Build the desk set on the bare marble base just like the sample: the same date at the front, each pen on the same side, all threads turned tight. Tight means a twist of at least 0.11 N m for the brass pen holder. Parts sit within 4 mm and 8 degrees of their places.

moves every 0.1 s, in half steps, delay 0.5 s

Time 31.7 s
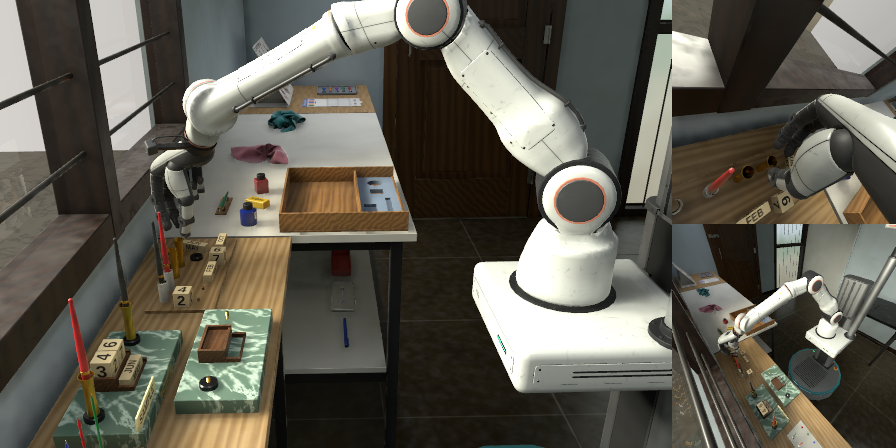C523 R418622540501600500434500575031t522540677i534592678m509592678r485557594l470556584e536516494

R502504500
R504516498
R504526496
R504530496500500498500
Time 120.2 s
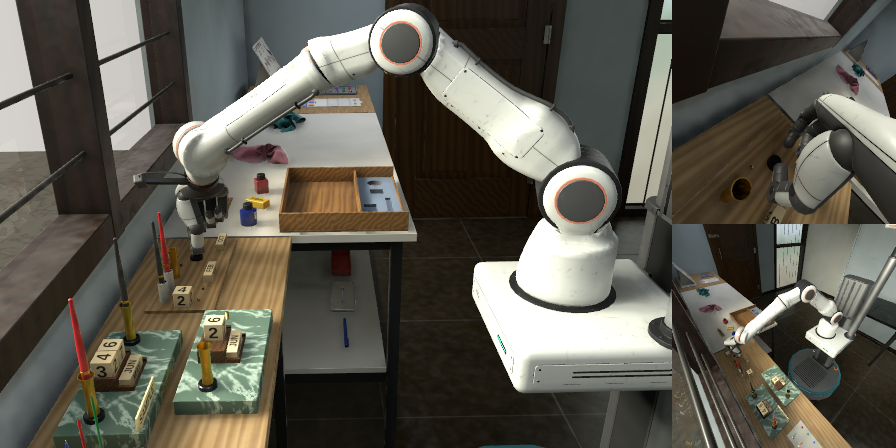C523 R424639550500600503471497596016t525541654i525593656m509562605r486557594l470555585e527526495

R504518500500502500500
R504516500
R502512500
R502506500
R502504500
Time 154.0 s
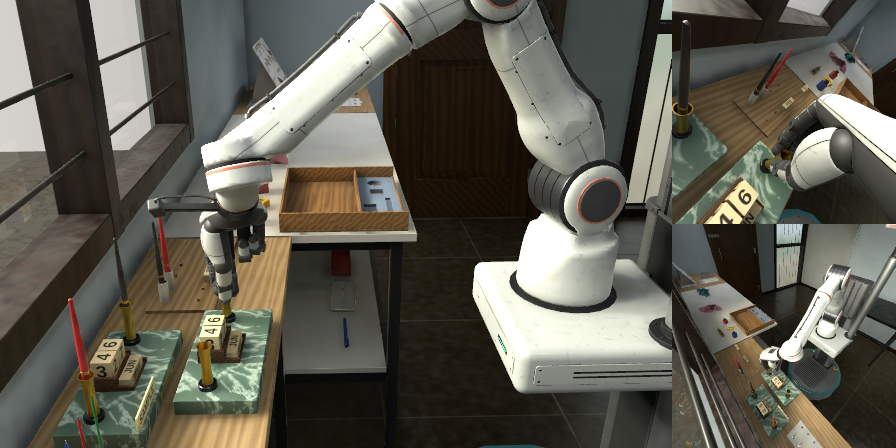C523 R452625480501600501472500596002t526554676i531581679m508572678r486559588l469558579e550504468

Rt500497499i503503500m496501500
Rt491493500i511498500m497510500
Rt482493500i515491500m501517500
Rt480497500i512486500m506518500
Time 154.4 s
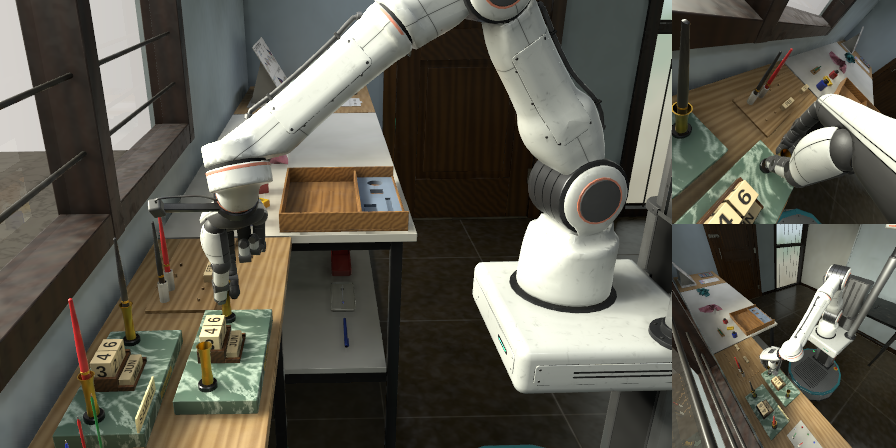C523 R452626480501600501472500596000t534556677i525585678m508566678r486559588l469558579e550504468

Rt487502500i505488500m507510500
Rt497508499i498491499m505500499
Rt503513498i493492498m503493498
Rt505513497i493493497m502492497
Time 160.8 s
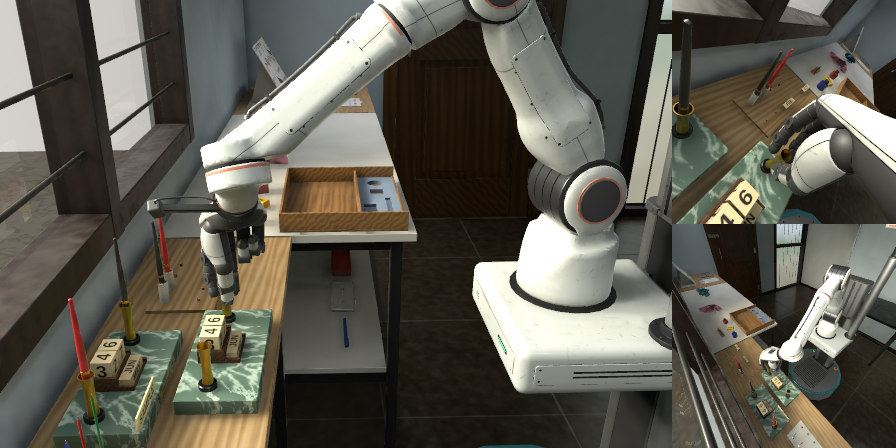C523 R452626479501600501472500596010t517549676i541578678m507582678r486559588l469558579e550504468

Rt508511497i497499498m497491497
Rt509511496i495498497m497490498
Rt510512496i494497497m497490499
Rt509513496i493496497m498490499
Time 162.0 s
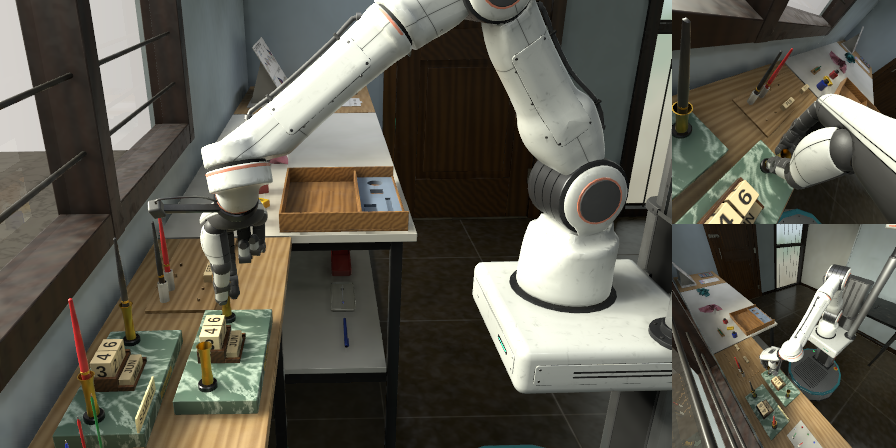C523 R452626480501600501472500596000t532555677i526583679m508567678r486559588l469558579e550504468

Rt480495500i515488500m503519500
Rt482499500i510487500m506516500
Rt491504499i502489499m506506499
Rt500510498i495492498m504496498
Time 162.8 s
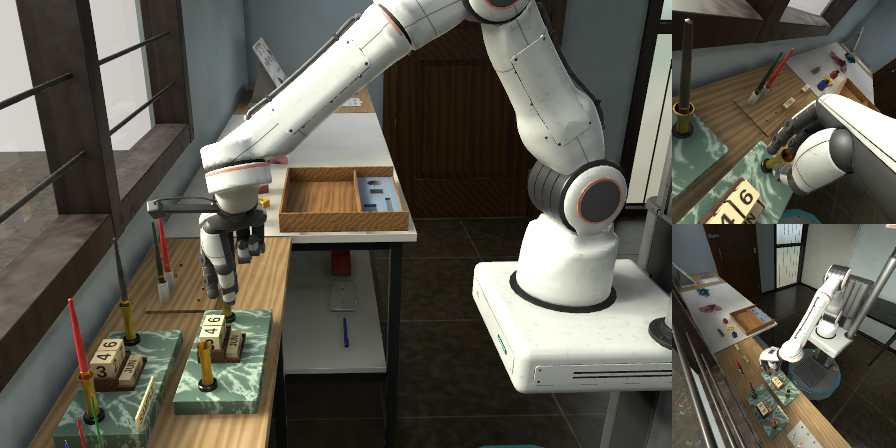C523 R452626479501600501472500596009t515550676i541576679m508584678r486559588l469558579e550505468

Rt508511497i496498498
Rt509511496i495498497m497489498
Rt509513496i494497497m497489499
Rt508514496i493495497m498490500
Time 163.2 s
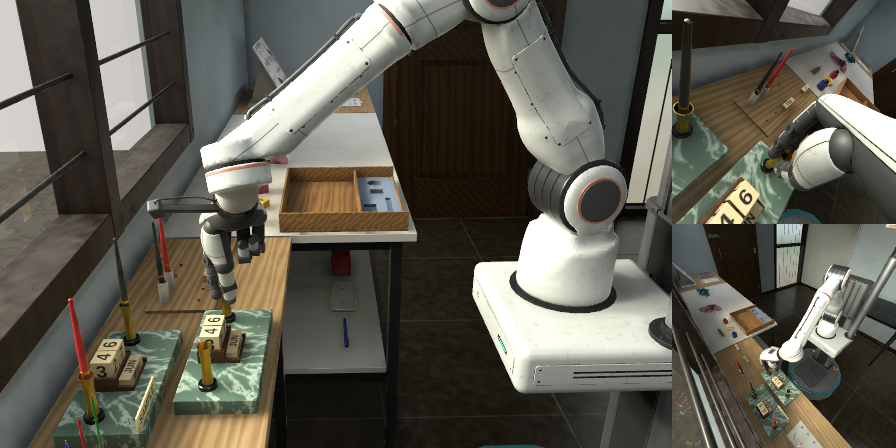C523 R452626479501600501472500596002t516554676i536573678m513581678r486559588l469558579e550505468

Ri494493497m500492500
Rt503515497i495491497m501494500
Rt504503500i496501500m500496500
Rt505501500i498504500m497496500
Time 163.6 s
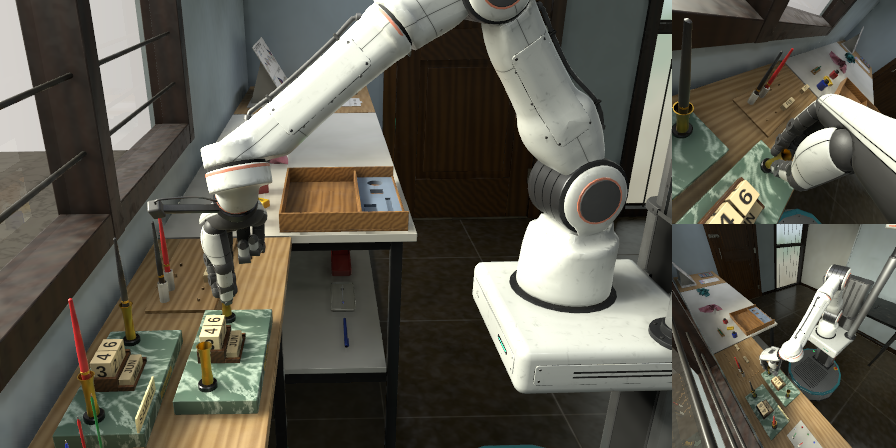C523 R452626479501600501472500596003t523554676i533580678m509575678r486559588l469558579e550505468

Rt505500499i499505499m496497500
Rt501497499i504503499m497501499
Rt492493499i511498499m497510499
Rt482493500i515491500m501517500
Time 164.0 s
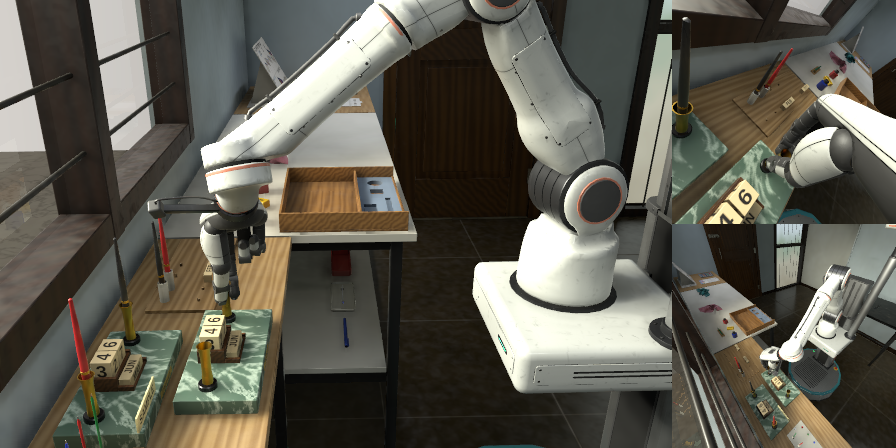C523 R452626480501600501472500596000t532556677i525584679m508566678r486559588l469558579e550505468

Rt480497500i512486500m506518500
Rt487502500i505488500m507510500
Rt496507499i497491499m505500499
Rt503512498i493492498m503493498
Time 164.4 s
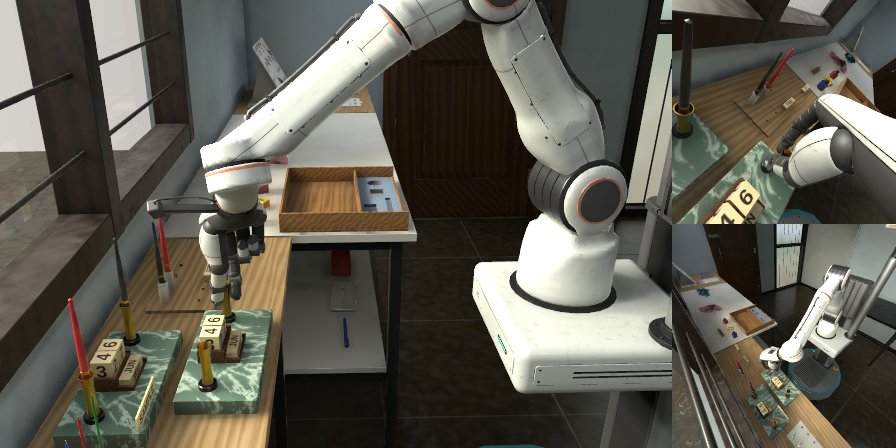C523 R452626479501600501472500596001t536555676i527588678m504565678r486559588l469558579e550505468

Rt505513497i493493498m502492498
Rt507510498i497499499m500491497
Rt508510497i497499499m498490497
Rt509510497i497499498m497490497
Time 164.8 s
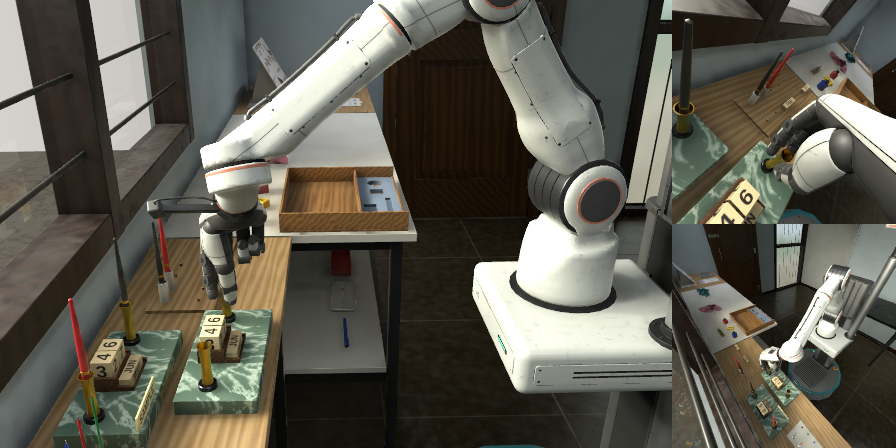C523 R452626479501600501472500596006t515551676i541574678m509583677r486559588l469558579e550505468

Rt509511496i495498497m496489498
Rt509512496i494497497m497489498
Rt508514496i493496497m498490499
Ri494494497m500492500
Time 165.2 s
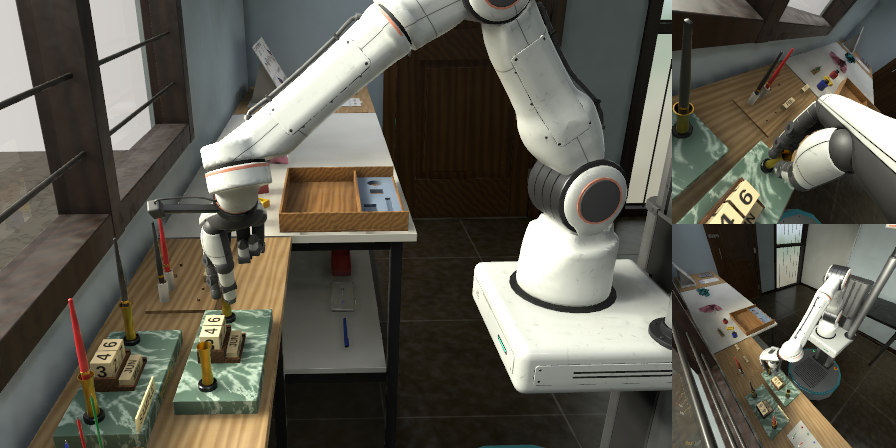C523 R452626479501600501472500596002t516554676i536573678m513581678r486559588l469558579e550505468

Rt504515497i495492497m501493501
Ri496491497
Rt504502500i497503500m498496500
Rt505500499i498506499m496497499
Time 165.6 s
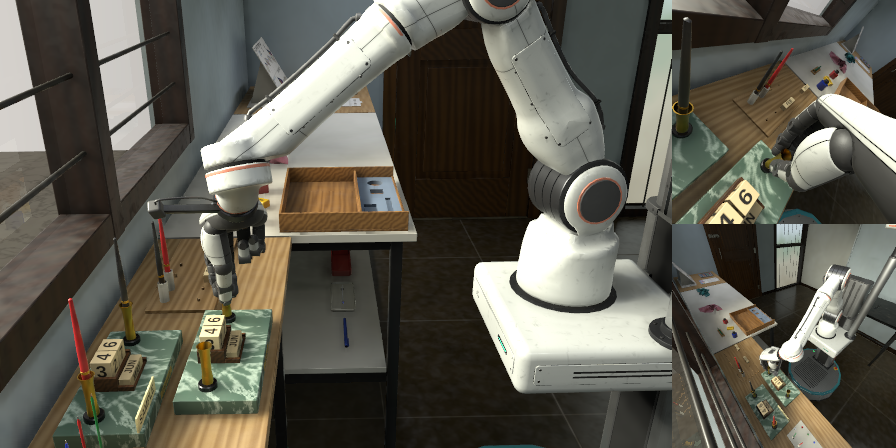C523 R452626479501600501472500596002t525554676i531581678m508573678r486559588l469558579e550505468

Rt503498499i501505499m496499499
Rt496494500i508501500m496506500
Rt486492500i514493500m499515500
Rt480495500i514487500m504518500
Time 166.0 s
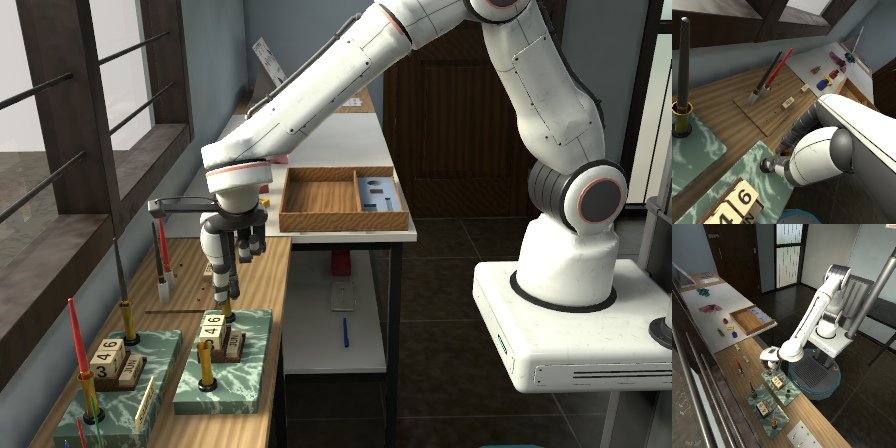C523 R452626480501600501472500596000t533556677i525584679m508566678r486559588l469558579e550504468

Rt483500500i508487500m507514500
Rt492506499i500490499m506504499
Rt501511498i495492498m504495498
Rt505514497i493493498m502491498
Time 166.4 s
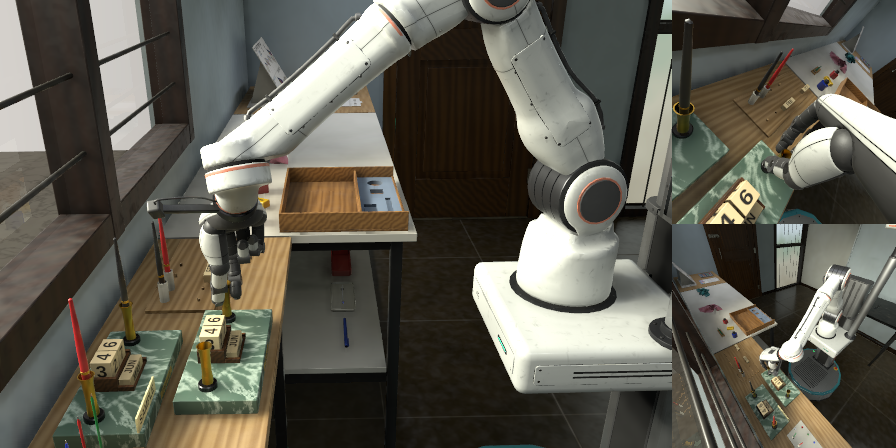C523 R452626479501600501472500596004t533552676i530588678m503568678r486559588l469558579e550505468

Rt507510498i496498500m500490498
Ri497499499
Rt508510497i497499498m498490497
Rt509511496i496498497m497490497
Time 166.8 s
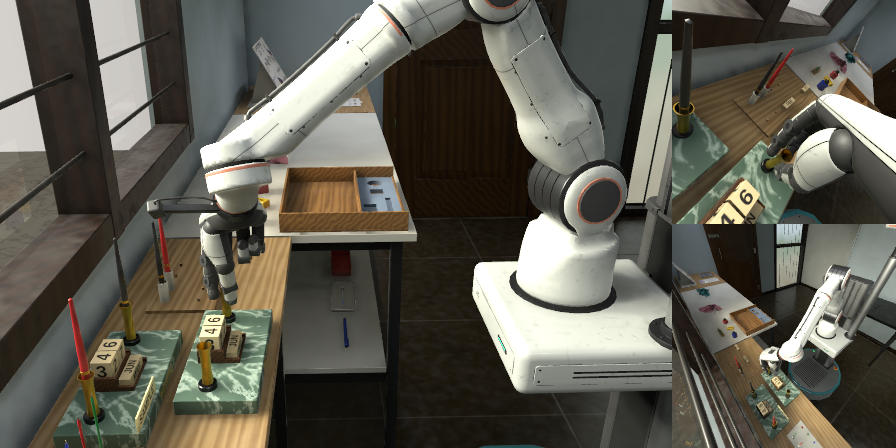C523 R452626479501600501472500596004t514553676i539573678m510583677r486559588l469558579e550505468

Rt510512496i494498497m497489498
Rt509513496i493497497m497489499
Rt507514496i493494497m499491500
Rt505515496i494492497m500493500
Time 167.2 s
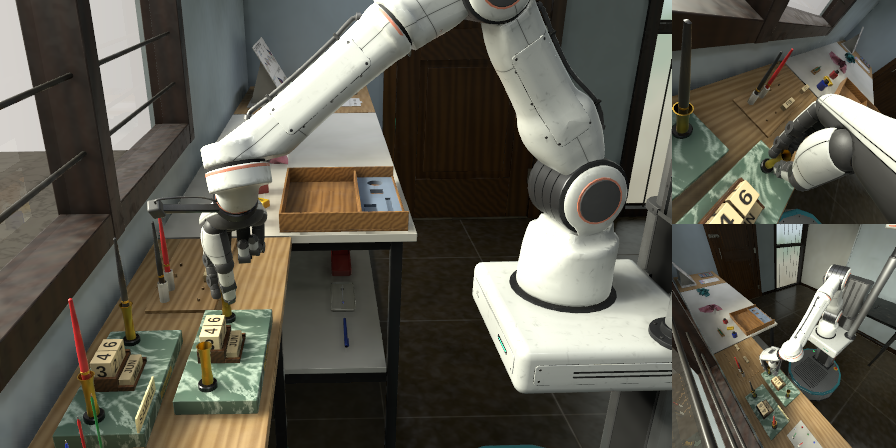C523 R452626479501600501472500596002t517554676i536574678m512580678r486559588l469558579e550505468

Ri496491497
Rt504503500i497502500m499496500
Rt505501500i499505500m496496500
Rt505500500i500505500
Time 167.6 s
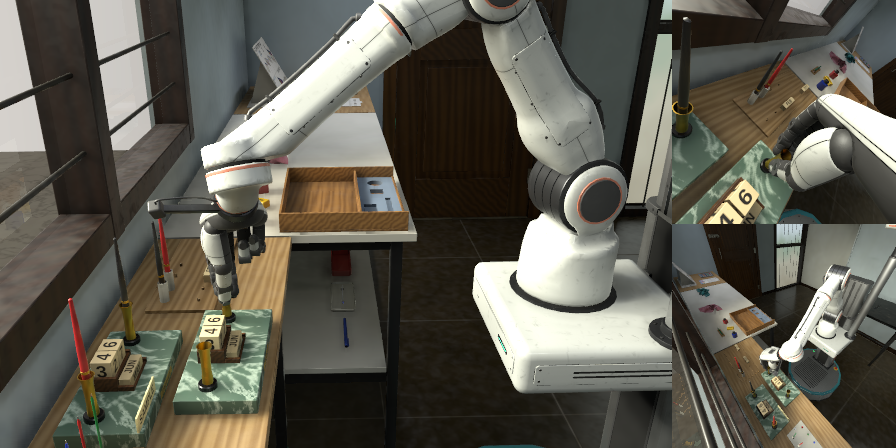C523 R452626480501600501472500596002t527554676i530582678m508571678r486559588l469558579e550505468

R502500500t499496499i505502499m497503499
Rt490492500i512496500m498512500
Rt482494500i514489500m502518500
R502498502t481498500i511486500m506517501
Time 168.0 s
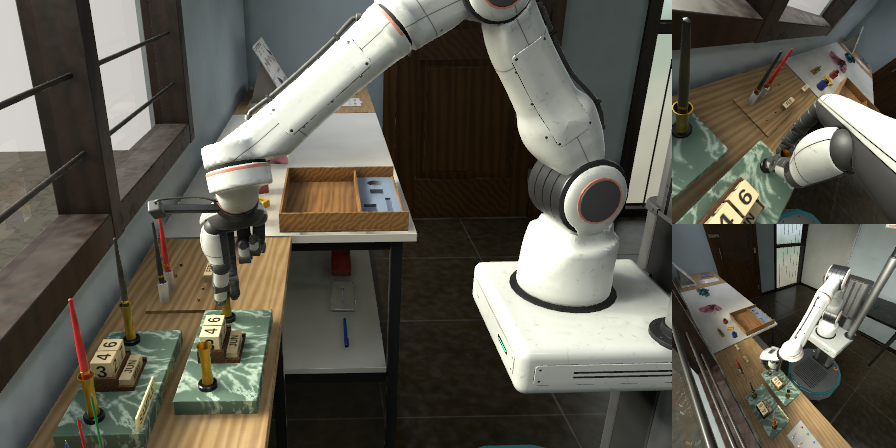C523 R452626480501600501472500596000t533556677i524585679m507566678r486559588l469558579e550505468

Rt489503499i504489499m507508500
Rt498509498i497492498m505498498
Rt504513498i493493498m503492498
Rt507511498i494497499m501490497
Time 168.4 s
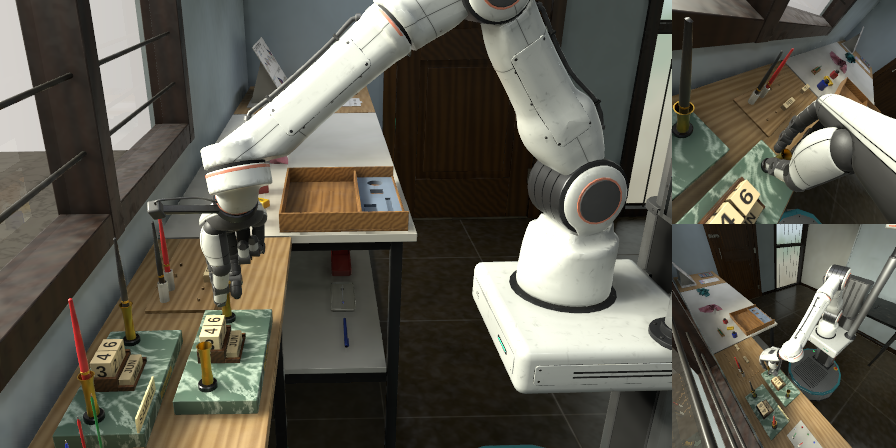C523 R452626479501600501472500596007t529551676i534586679m503572678r486559588l469558579e550505468

Rm499491497
Rt507510497i497499499m498491497
Rt508511497i496498498m497490498
Rt509511496i495498497m497489498
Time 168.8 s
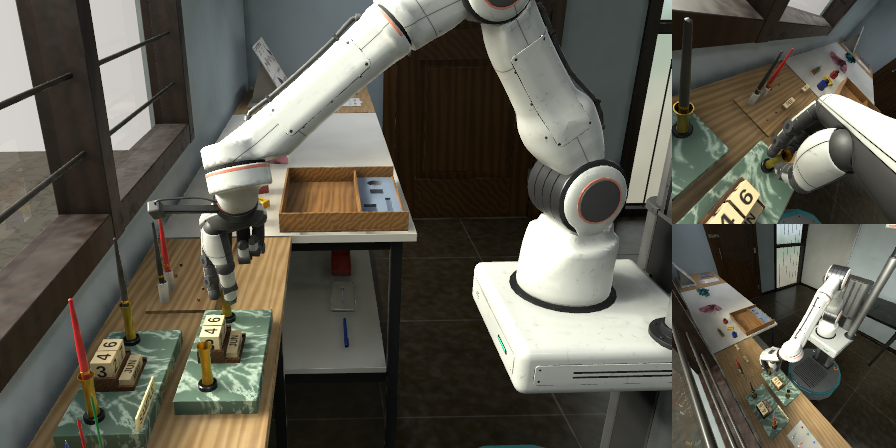C523 R452626479501600501472500596001t515554675i538572677m511581677r486559588l469558579e550505468

Rt510512496i494497497m497489498
Rt508514496i494495497m498490499
Rt505515496i494493496m500492500
Rt504515496i495492496m501494500
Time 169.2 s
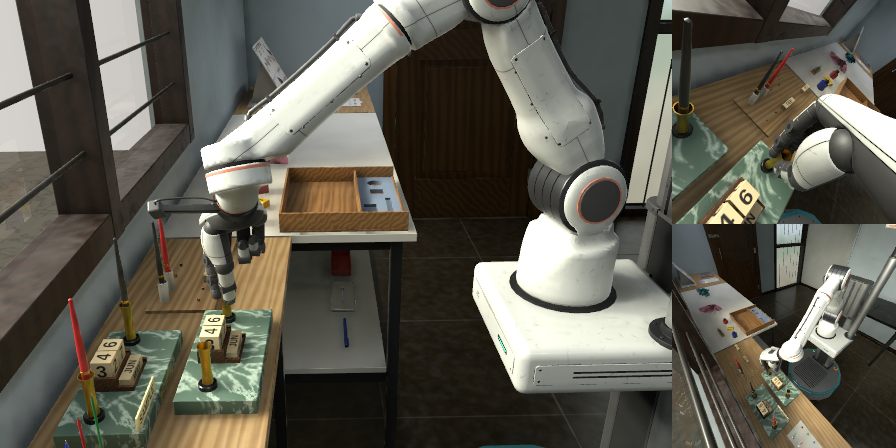C523 R452626479501600501472500596002t518554676i535575678m511580678r486559588l469558579e550505468

Rt505504500i496501500m501495500
Rt504502500i498503500m497496500
Rt505500499i499505500m496496500
Rt502498499i502504499m496500499
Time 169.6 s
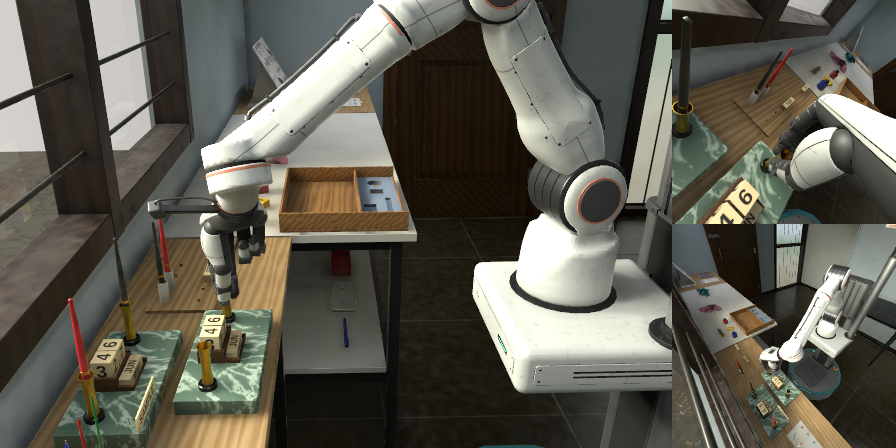C523 R452626480501600501472500596001t528554676i529583679m508570678r486559588l469558579e550505468

Rt493493500i509499500m497508500
Rt484493500i514492500m500517500
Rt480496500i513486500m505518500
Rt485501500i506488500m507512500
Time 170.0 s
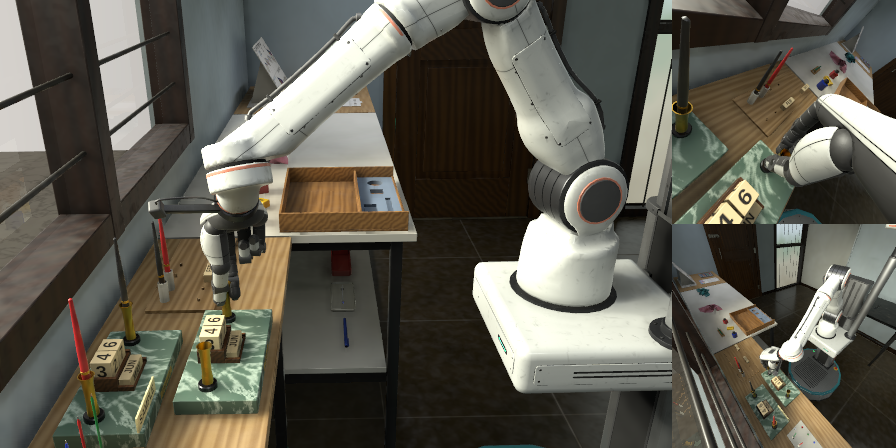C523 R452626480501600501472500596000t535556677i524586678m506565678r486559588l469558579e550505468

Rt494506499i499491499m506502499
Rt502512498i494492498m503494498
Rt505513497i493493497m502491497
Rt507510498i496498499m500490497
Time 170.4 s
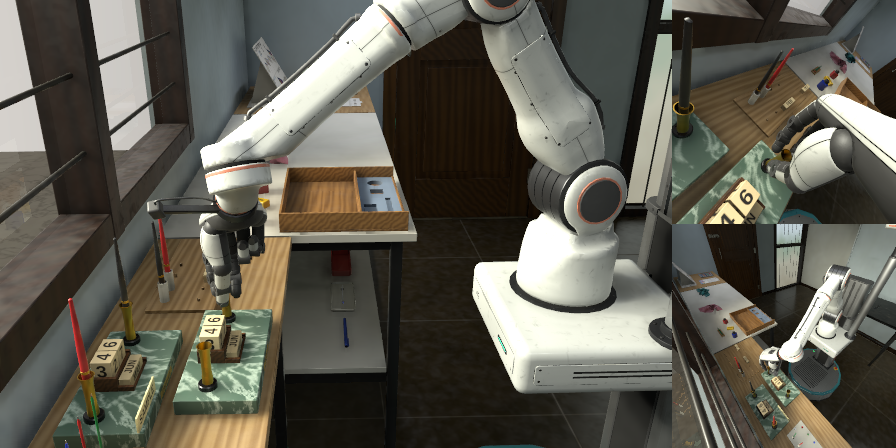C523 R452626479501600501472500596008t525550676i537583678m504576678r486559588l469558579e550505468

Rt507510497i497499499m498491497
Rt508510497i497499499m497490498
Rt509511497i495498498m497490498
Rt510512496i494498497m497489498
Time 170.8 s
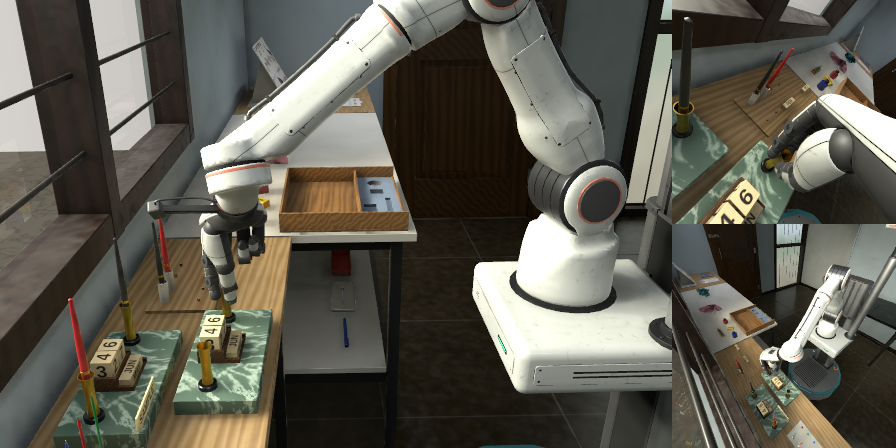C523 R452626479501600501472500596000t515554676i537571678m511581677r486559588l469558579e550505468

Rt509513496i493496497m498489499
Rt507514496i494494496m499491500
Rt504515496i495492496m500493500
Ri496491496m501496500
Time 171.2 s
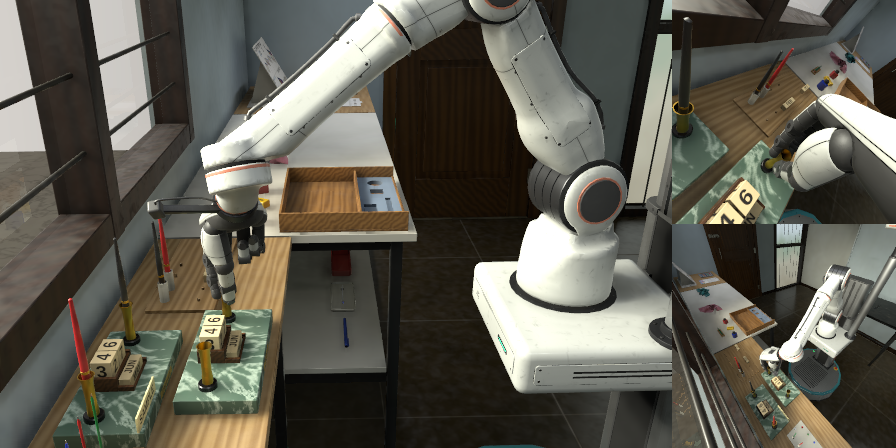C523 R452626479501600501472500596002t518554676i535576678m511579678r486559588l469558579e550505468

Rt504503500i497502500m499497500
Rt506500500i499505500m496496500
Rt505499499i500505500m496498500
Rt497495500i506502500m497504500
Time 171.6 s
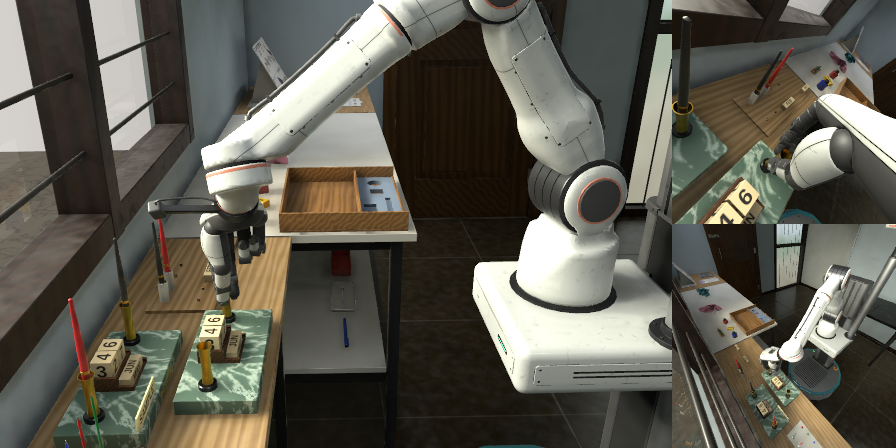C523 R452626480501600501472500596000t530555676i527583678m508568678r486559588l469558579e550505468

Rt487492500i513495500m499513500
Rt480495500i514488500m503518500
Rt482499500i509486500m506516500
Rt491504499i502489499m506506499
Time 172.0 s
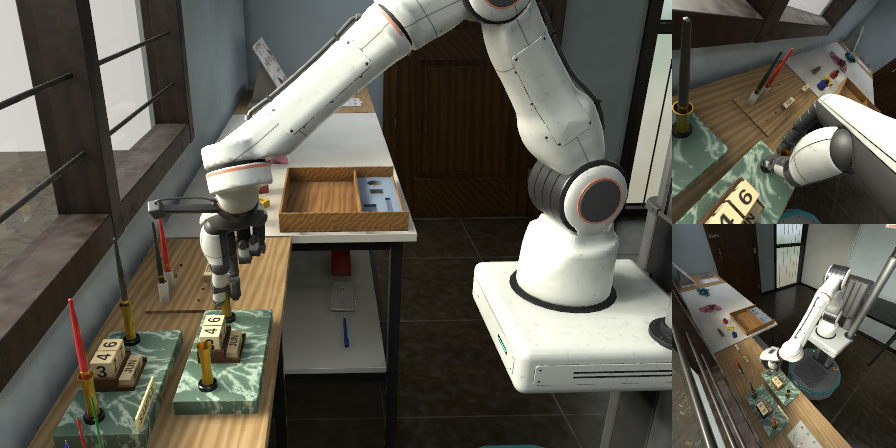C523 R452626479501600501472500596000t536556676i524587678m505564678r486559588l469558579e550505468

Rt500510498i496492498m504497498
Rt504514497i493493497m503491497
Rt507511498i495498499m501490497
hold
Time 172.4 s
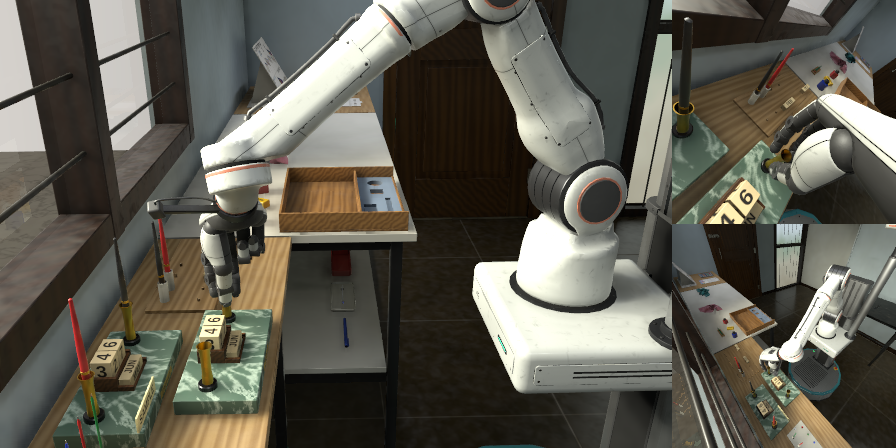C523 R452626479501600501472500596009t520549676i539580679m505579678r486559588l469558579e550505468

Rt508510497i497498499m497491497
Rt509511497i496498498m496490498
Rt509512496i495498497m496489498
Rt509513496i494497497m498489499
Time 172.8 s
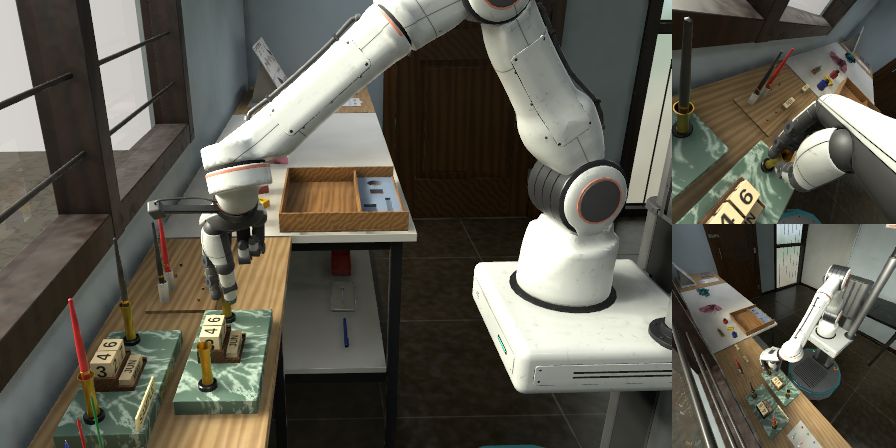C523 R452626479501600501472500596000t515555676i536572677m512581677r486559588l469558579e550505468

Rt508514496i493495497m499490500
Rt506514496i493493496m500492500
Rt504515496m501495500
Rt504504500i497501500m500497500
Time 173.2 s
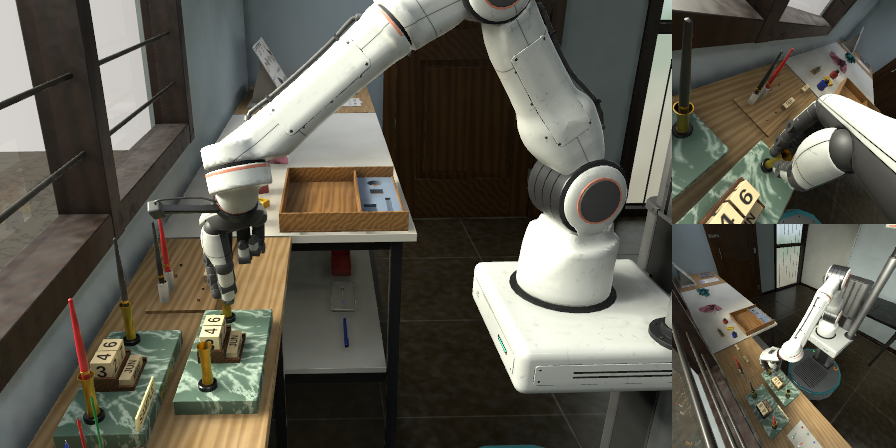C523 R452626479501600501472500596003t520554676i534577678m509577678r486559588l469558579e550505468

Rt505501500i499504500m497497500
Rt505500499i499505500m496497500
R500500500t500497499i503503500m497501500
Rt491492500i510498500m497510500
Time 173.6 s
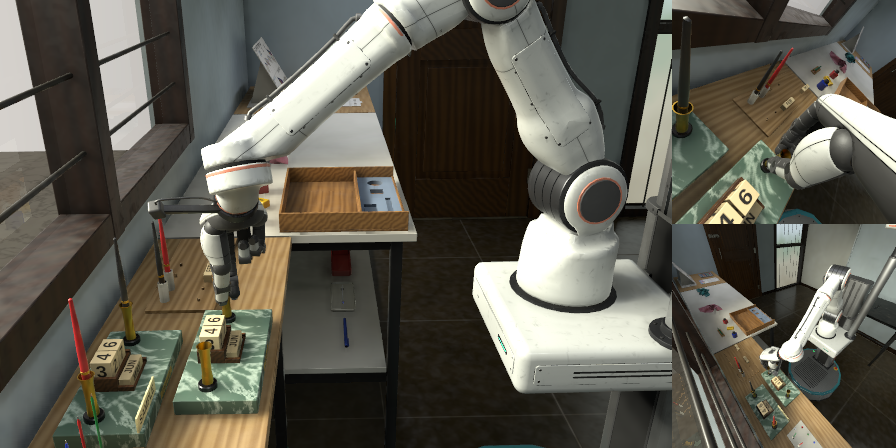C523 R452626480501600501472500596000t531556676i526584678m508567678r486559588l469558579e550505468

Rt482493500i514490500m501517500
Rt480497500i512486500m506518500
Rt487502499i505488499m507510499
Rt497508499i498491499m505500499
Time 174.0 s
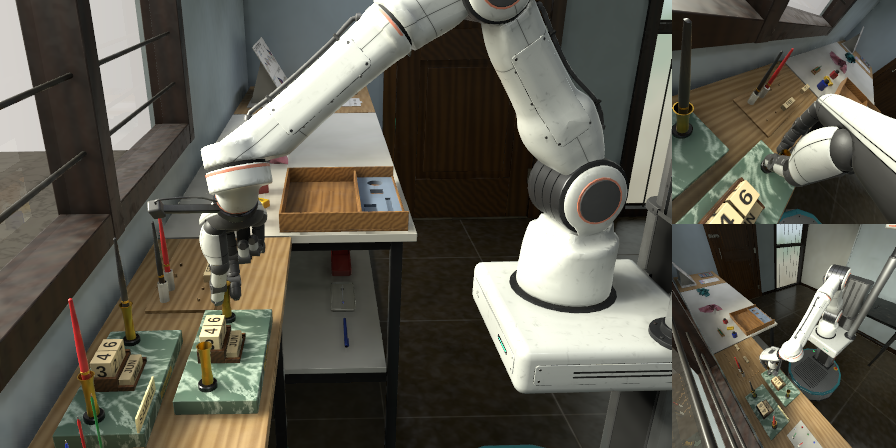C523 R452626479501600501472500596000t537556676i524588678m504564678r486559588l469558579e550505468

Rt503512498i494493498m503493498
Rt505513498i494493498m502491498
Rt507510498i496498499m500491497
Ri497499499m498490497
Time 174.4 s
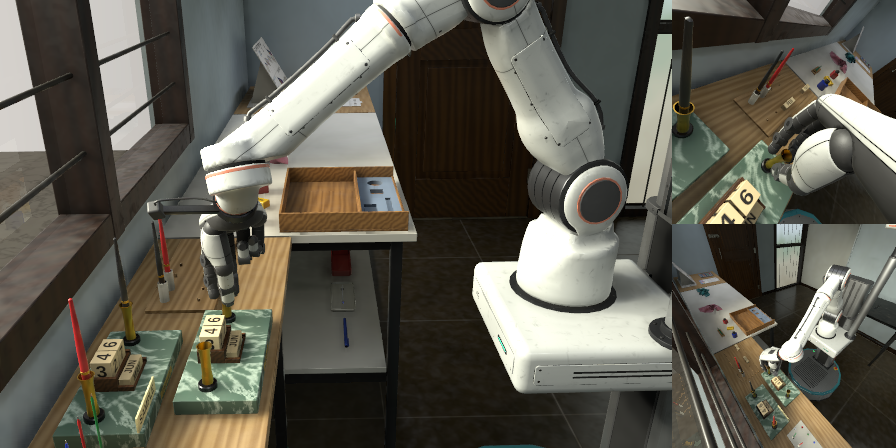C523 R452626479501600501472500596009t517550676i541577679m507582678r486559588l469558579e550505468

Rt508510497i496499498m496490497
Rt509511496i495498497m496489498
Rt510512496i494498497m497489498
Rt509513496i494496497m498489499
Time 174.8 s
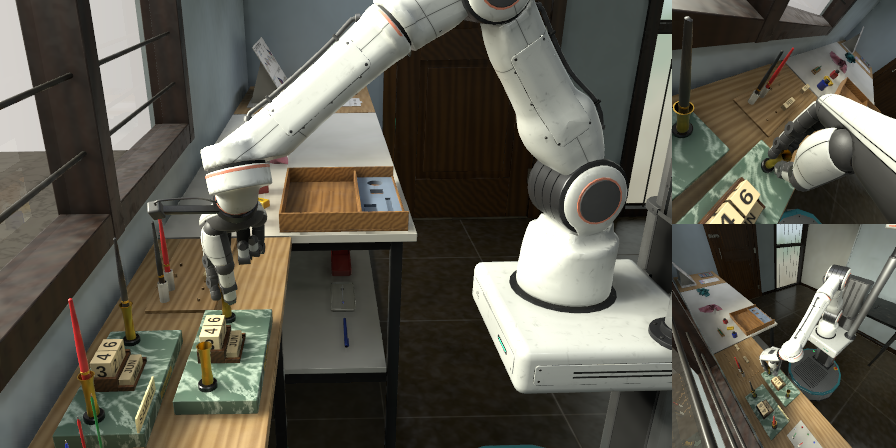C523 R452626479501600501472500596001t516555676i536572678m513581678r486559588l469558579e550505468

Rt506514496i494493496m500491499
Rt504515496i494492496m501493500
hold
Rt504502500i498503500m498496500
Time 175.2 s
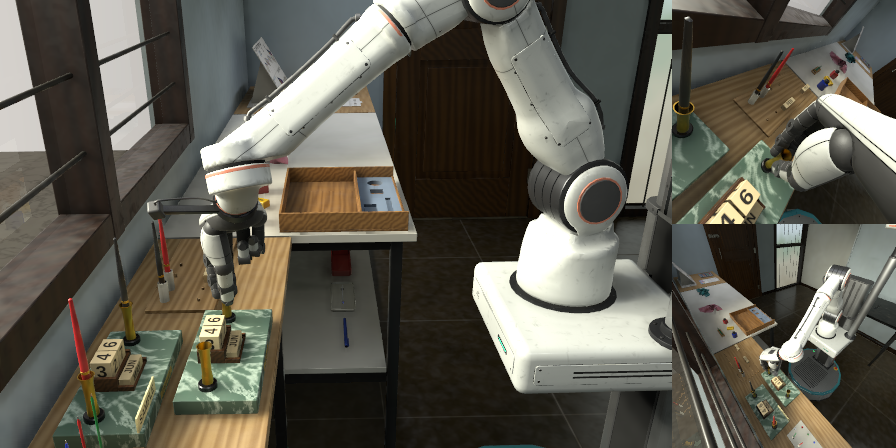C523 R452626479501600501472500596003t522554676i533579679m509576678r486559588l469558579e550505468

Rt506500500i499506500m496496500
Rt504498500i501505500m496498500
Rt496494500i507500500m497506500
Rt485493500i513493500m500515500
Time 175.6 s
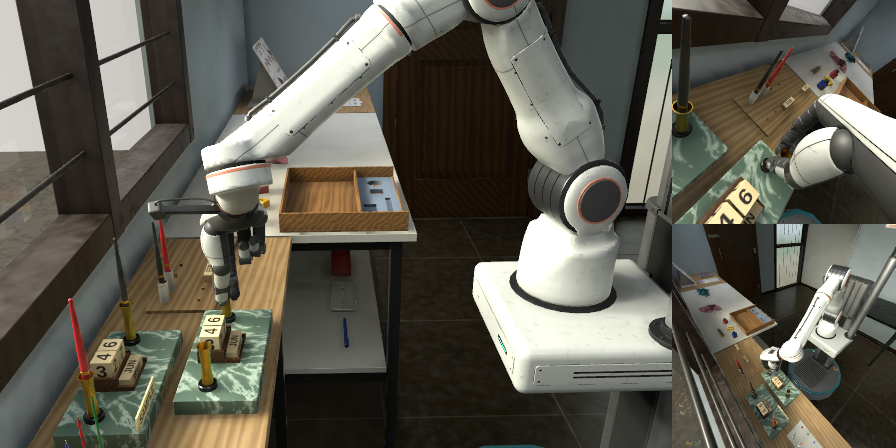C523 R452626480501600501472500596000t532556676i525584678m508566678r486559588l469558579e550505468

Rt480496500i514487500m504519500
Rt484500500i508487500m506514500
Rt493505499i501490499m506504499
Rt501511498i495492498m504495498
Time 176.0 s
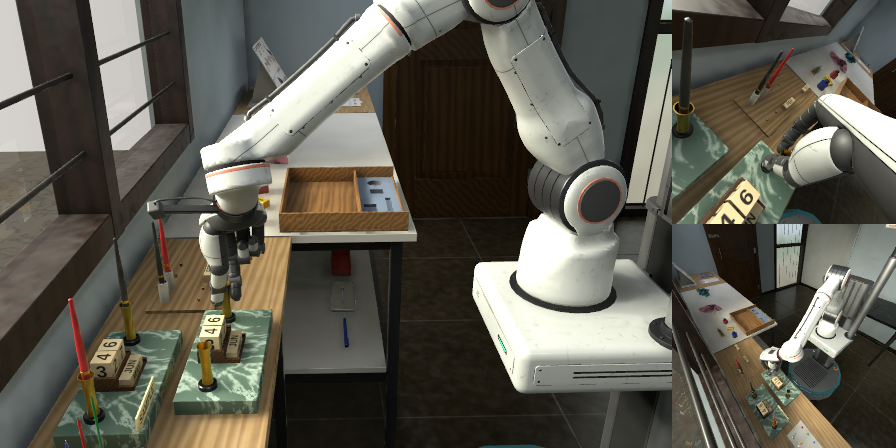C523 R452626479501600501472500596000t537555676i525589678m504564678r486559588l469558579e550505468

Rt504513497i493493498m502491498
Rt506511498i496498499m500490497
Rt507510497i497499499
Rt508510497i497499498m497490497
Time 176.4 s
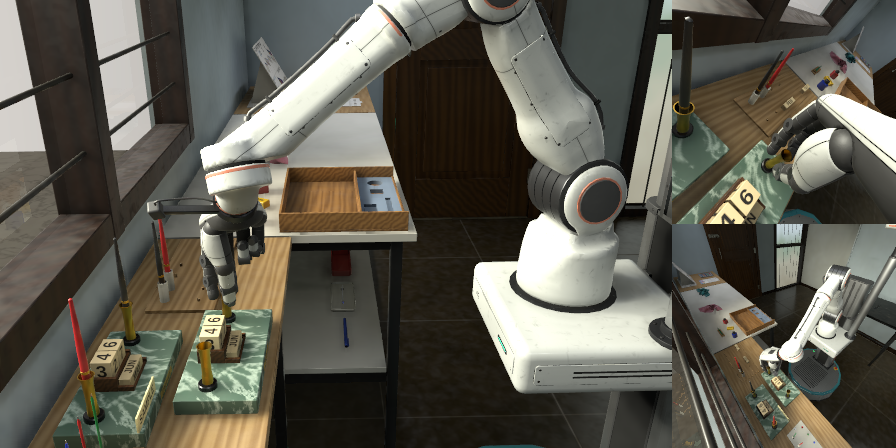C523 R452626479501600501472500596008t515551676i541575679m508583678r486559588l469558579e550505468

Rt509511496i496498498
Rt509512496i494498497m497489498
Rt508513496i493497497m498489499
Rt507514496i493495497m499490500
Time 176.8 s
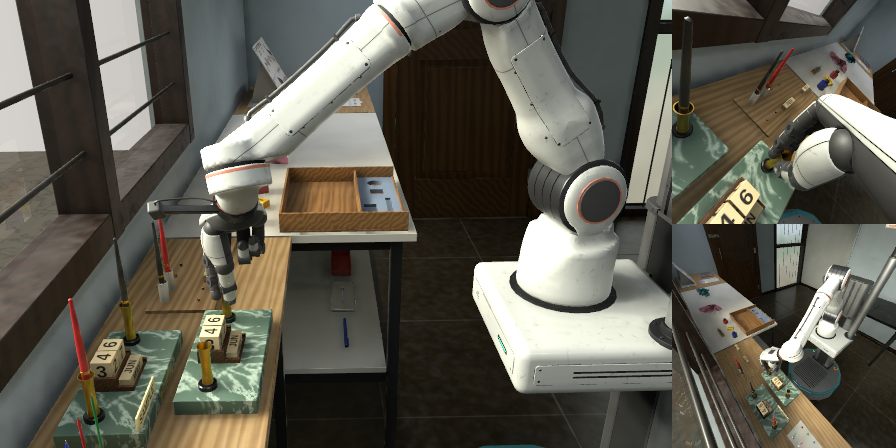C523 R452626479501600501472500596001t516554676i536573678m512581678r486559588l469558579e550505468

Rt505515496i494492496
Rm501495500
Rt504503500i497502500m499496500
Rt505500500i499505500m496496500
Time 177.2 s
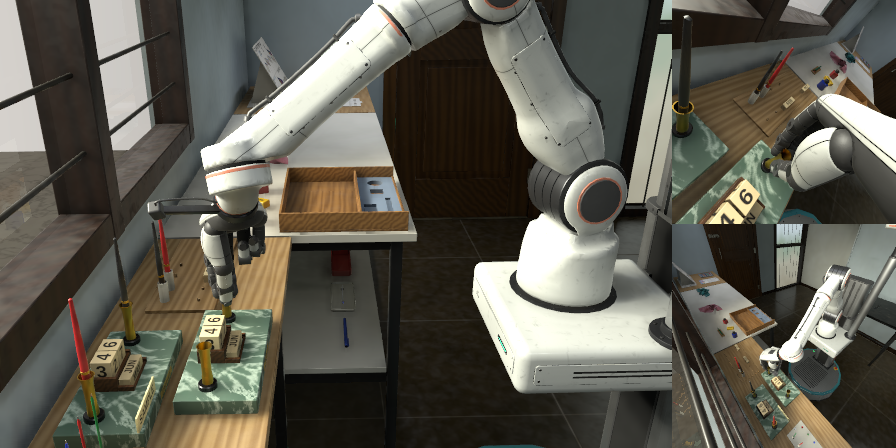C523 R452626479501600501472500596003t524554676i532580678m509574678r486559588l469558579e550505468

R500498500i499505500
Rt499496499i505502499m497502499
Rt490493500i512496500m498512500
Rt482493500i515489500m502518500
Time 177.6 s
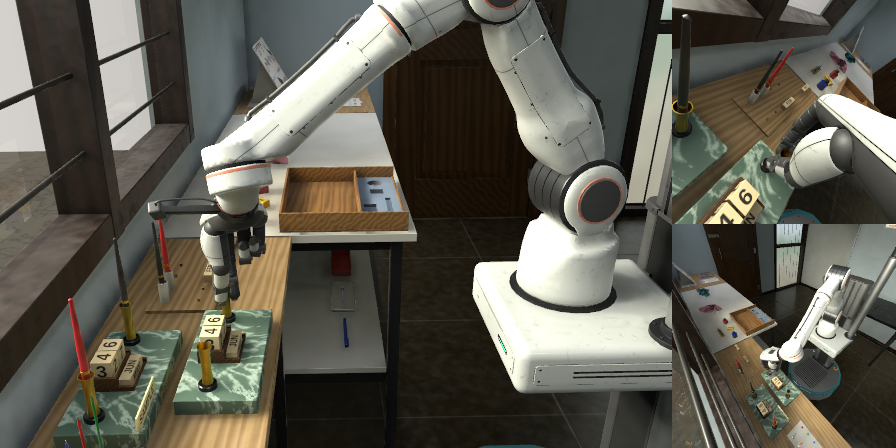C523 R452626480501600501472500596000t532556676i525584678m508567678r486559588l469558579e550505468

Rt481498500i510487500m506517500
Rt488503499i503489499m507508499
Rt498509499i497492499m505498499
Rt504513498i494493498m503492498
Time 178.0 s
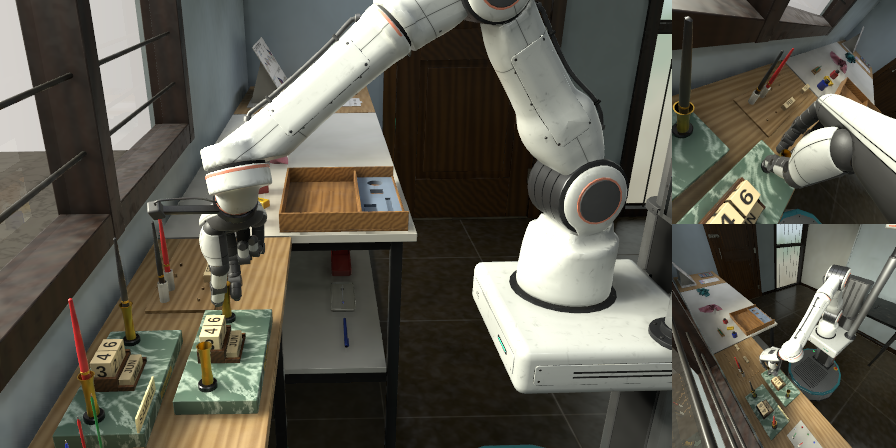C523 R452626479501600501472500596002t535554676i528588678m504565678r486559588l469558579e550505468

Rt507511498i495497499m501490497
Rm499491497
Rt507510497i497499499m497490497
Rt508511496i496499498
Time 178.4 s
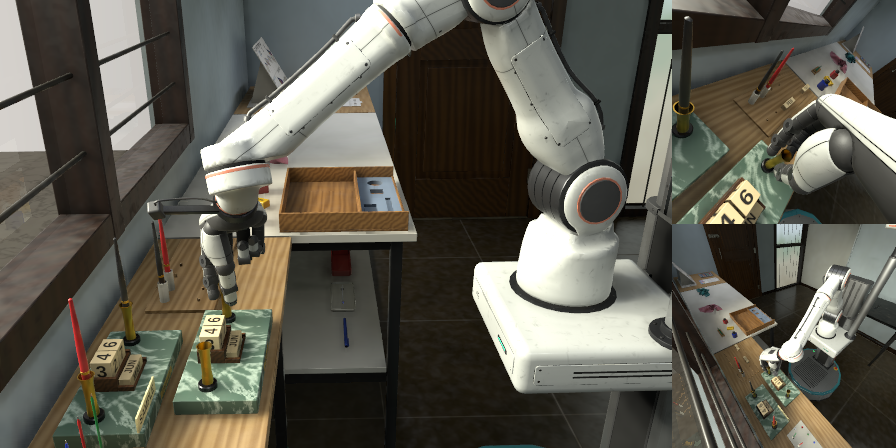C523 R452626479501600501472500596005t514552676i540574678m510583677r486559588l469558579e550505468

Rt510511496i495499498m497489498
R502500502502502500500t511512496i494498497m497489498
Rt511513496i493497497m498488499
Rt510515496i494495497m499489499
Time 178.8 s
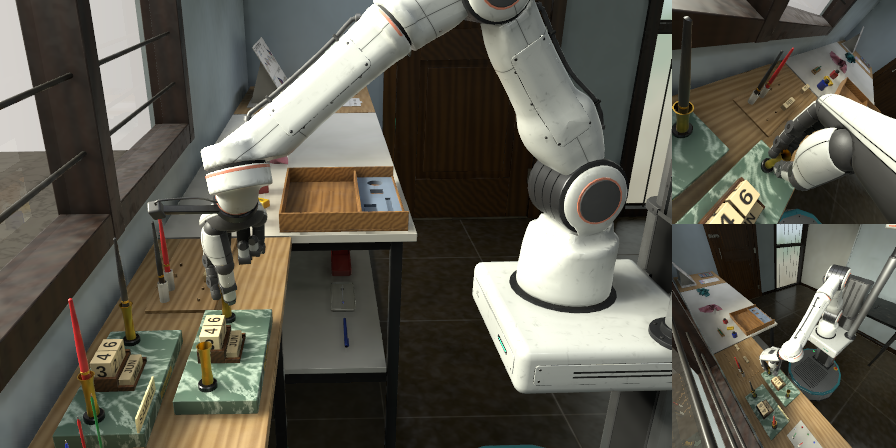C523 R452626479501600501472500596002t516554676i536573678m512581678r486559588l469558579e550505468

R502498500i495493497m501490499
Rt507513497m501495500
Rt509511498i498496498m499494499
Rt513506499i498504500m496491498
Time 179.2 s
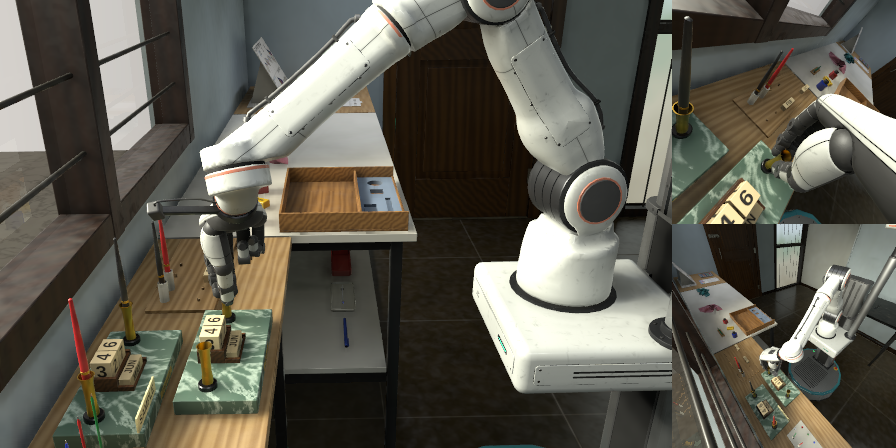C523 R452626480501600502472499596004t520553676i531580678m508576678r486559588l469558579e549505468

Rt515504498i499507500m496490496
Rt507501499i502505501m497495497
Rt496495500i507501501m497505499
Rt489493500i511495500m498512500
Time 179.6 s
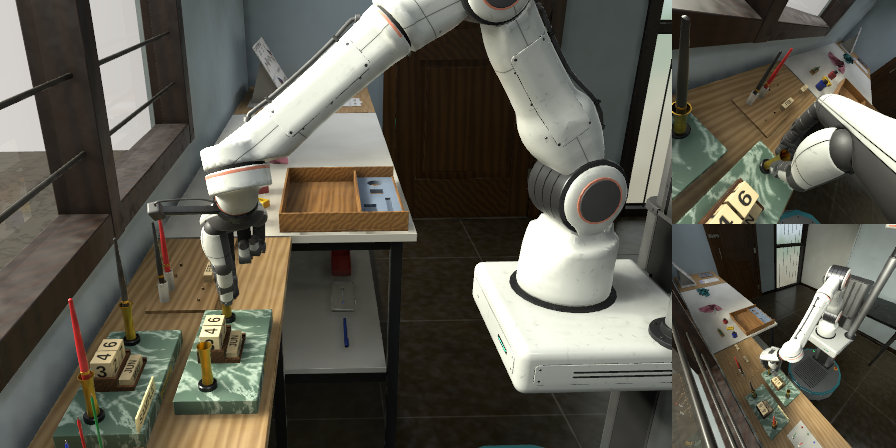C523 R452626480501600502472499596005t523552677i526582678m509573681r486559588l469558579e549505468

Rt487495500i511492500m501513500
Rt502501500i498501500m500498500
Rt498498501i497503500m502505501r500499502l500499502
Rt495496500i498504499m505512499r500497505
